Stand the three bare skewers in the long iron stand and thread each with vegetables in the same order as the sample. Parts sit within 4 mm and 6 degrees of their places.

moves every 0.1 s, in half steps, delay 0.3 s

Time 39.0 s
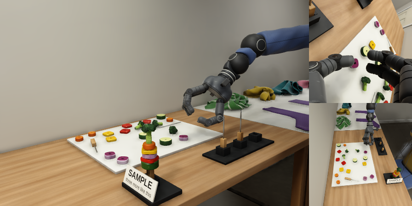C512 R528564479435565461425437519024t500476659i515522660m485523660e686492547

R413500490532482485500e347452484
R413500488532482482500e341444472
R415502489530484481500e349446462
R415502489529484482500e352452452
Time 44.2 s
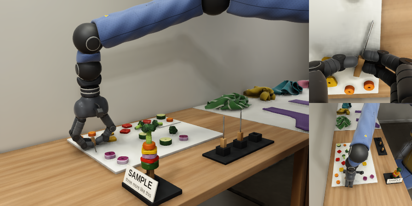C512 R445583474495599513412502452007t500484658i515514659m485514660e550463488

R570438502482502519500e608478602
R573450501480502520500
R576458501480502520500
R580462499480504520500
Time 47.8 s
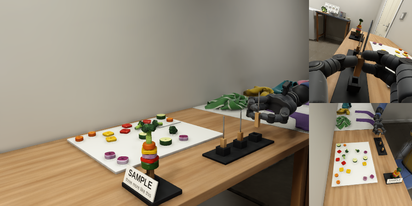C512 R583562474419511442441479578007t500484659i515513658m485514660e751494518

R500518500
R500522500498498499500
R500520500498498496500
R497514498
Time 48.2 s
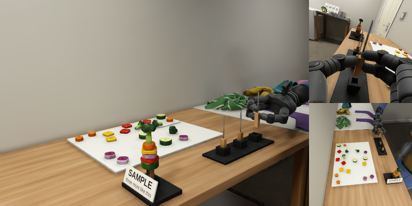C512 R583563475419511442441480578007t500484659i515513658m485514660e750494518

R494508495
R494504495
R497504495
R498506496
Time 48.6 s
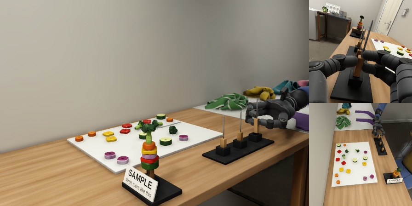C512 R582568475420512441440482578007t500484659i515513658m485514660e747494521

R501510498
R501514498
R500514497
R500512497
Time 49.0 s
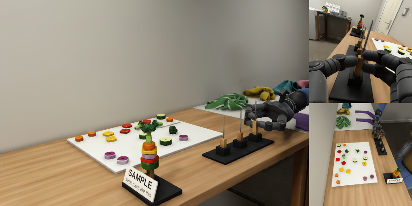C512 R581569475420512441440482578007t500484659i515513658m485514660e745495522

R501510498t500503499i500499500
R502506497t500501500m500499500
R501500496t500499500i500501500m500501500
Rt500498500i500502500m500502500
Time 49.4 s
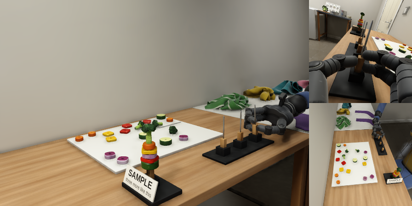C512 R581573475420512441440482578007t500484659i515513658m485514660e743495524

Rt500496500i500504500m500503500
Rt500495500i500505500m500505500
Rt500494500i500506501m500509500
Rt500496499i500505501m500509499
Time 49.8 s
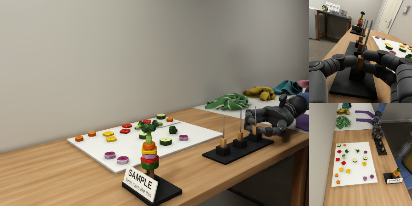C512 R582574475420512441440482578009t500482659i515514658m485515661e743495524

Rt500498499i500504501m500505499
Rm500501500
Ri500502501m500499500
hold
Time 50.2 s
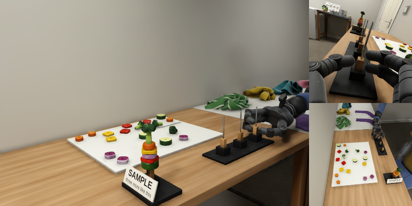C512 R581574475420512441440482578022t500476659i515520659m485522660e743495524

Rm500499500
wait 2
R508492503
R519486512
R535478523504500501500e548496462
R545470533513498503500t500496500i500505500m500504500e565494450
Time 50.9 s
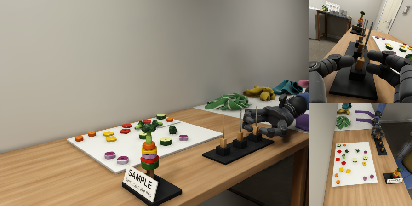C512 R581574474420512441440482578024t500476658i515522660m485523660e743495524

R539462548535494504500t500489500i500512500m500511500
R518460555556488503500i500511500
R475468539567482502500
R435480515570478505500
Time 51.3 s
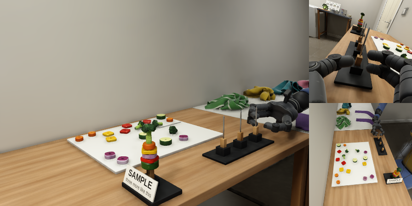C512 R588570480420514441440478577025t500475658i515523660m485523660e753494516

R416488500569474506500
R419492492569470506500
R425494489568466505500
R426494485565462505500
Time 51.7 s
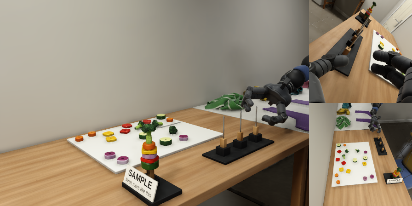C512 R584564488426538445434444550046t500465658i515534660m485533660e752492517

R424496483562460503500
R427496483560458501500e368490561
R427498483556454500500e357480555
R431498481551452500500
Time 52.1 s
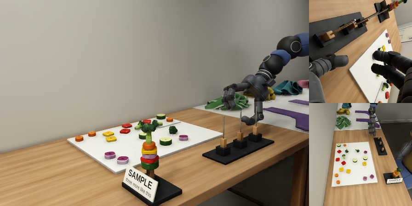C512 R567565487437561452431427499047t500465658i515534660m485534660e730493532

R434500481548452497500
R434500481545454495500
R435502482541454494500
R436502481537452491500
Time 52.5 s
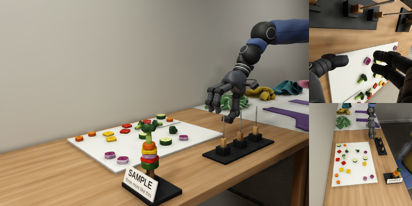C512 R551565484451578461443438447047t500465658i515534660m485534660e699490544

R436504481536452490500
R435506479533452488500
R435506479531452486500
R435506479528454484500
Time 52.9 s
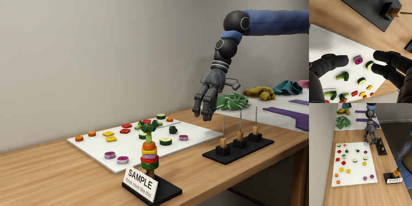C512 R537567481466590472468461414047t500465658i515534660m485534660e664483549

R436508478526456483500
R436510478525458481500e354458449
R436514478519462482500e363444438
R439518477515470484500e381434434
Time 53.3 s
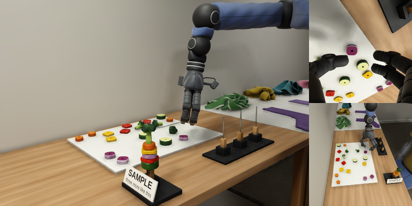C512 R523569478484597484501484401047t500465658i515534660m485534660e630475544

R461520485509484492500e426452452
R482516494504494498500e469478478
R497508500e492494494
hold
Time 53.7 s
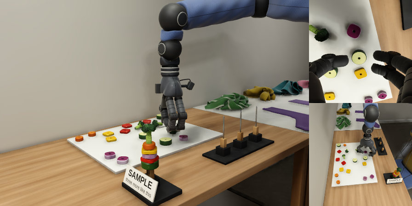C512 R509573474500600496529496404047t500465658i515534660m485534660e600462531

hold
hold
R498514496e494494495
R498530496e489490491
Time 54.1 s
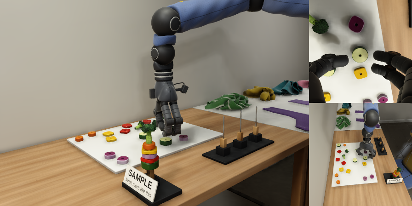C512 R507575474501600498532497405047t500465658i515534660m485534660e596459527

R498534499e491500495
R500530500
R501524498
R501518496
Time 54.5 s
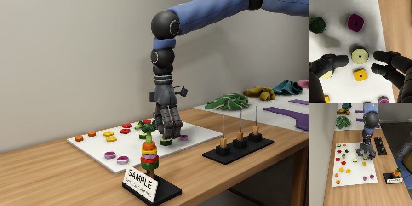C512 R506579473501600498531498405047t500465658i515534660m485534660e594457526

R501508496
Rt500503500i500496500m500496500
Ri500495500m500495500
hold
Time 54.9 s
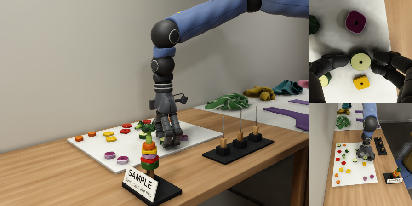C512 R506585474501600498531498405046t500465658i515534660m485534660e593459526

Rt500506501i500495501m500496501
Ri500496501m500496501
Ri500496501m500496501
Rt500498500i500501500m500495500
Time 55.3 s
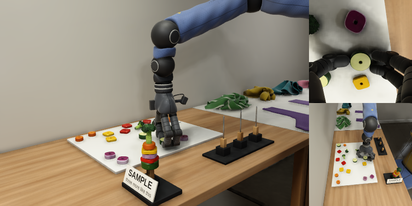C512 R506585473501600498531498405040t500467658i515530660m485530660e593460526

Rt500501499i500497499m500498499
Rt500505498i500495498m500496498
Rt500509497i500493497m500495497
hold
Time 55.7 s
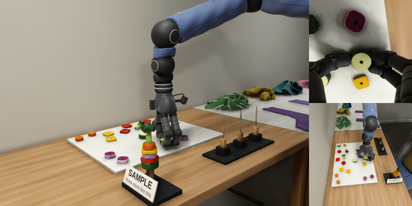C512 R506585473501600498531498405034t500470658i515528660m485526660e593459526

Rt500508498i500493498m500493498
hold
hold
R502492497t500508498i500493498
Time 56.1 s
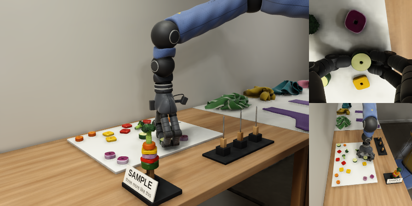C512 R506585474501600498531498405031t500472657i515526659m485525659e593460526

R504480495
R513460487500496500500
R523444475500492500500
R538434458500488500500e521460499
R550434450500486497500e521460499
R556434445500484497500e523462500
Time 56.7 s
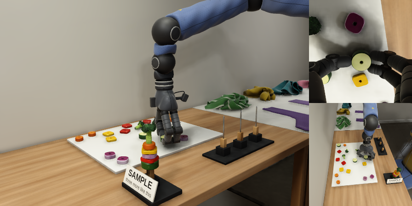C512 R507581473501600498533498405031t500472658i515526660m485525660e595457526

R560438443498482499500e524462499
R563442443498482499500e526466500
R563442443500482497500e522466497
R566444442500482497500e522466497
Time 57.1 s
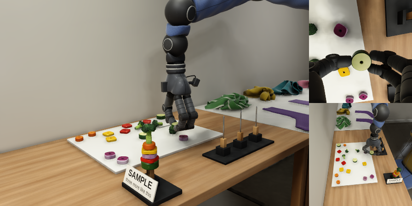C512 R517567463501600498542498409031t500472658i515526660m485525660e600448526

R568450446500482497500e525464497
R565462460498484499500e535448492
R557478473498488499500e533454490
R537490488e524482501
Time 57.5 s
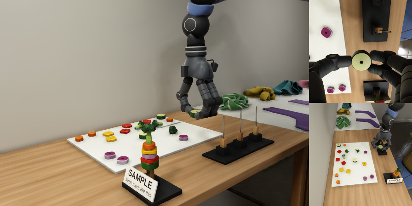C512 R532554451501600498554498416031t500472658i515526660m485525660e605439525

R516500500
R504502501
R501500498500500497500
hold
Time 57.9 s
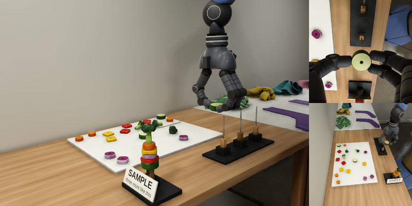C512 R543549445501600498562498421031t500472658i515526660m485525660e611430524

hold
hold
hold
R515504507
